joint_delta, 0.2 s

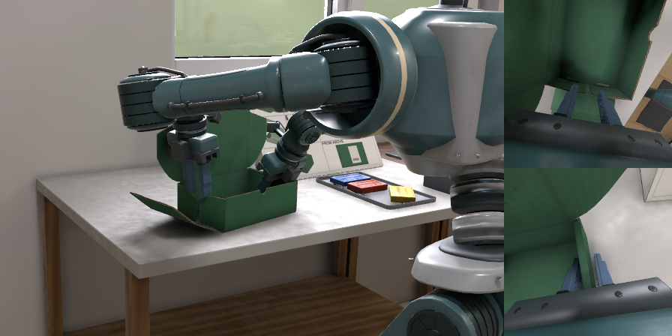R joints 73 32 -99 99 38 -66 79, 537 -106 26, 56 1 -83, 6 -100 2, 24. L joints 77 33 -86 86 86 -78 -37, 509 117 80, 1 -18 -98, -100 -2 0, 37. Torso joints 329. Base. Camera -579 1004 465, 70 -67 -23, -69 -73 3

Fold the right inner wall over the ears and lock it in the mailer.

R499469470472476479508502 L494493496484503499492499 T499 B500500500
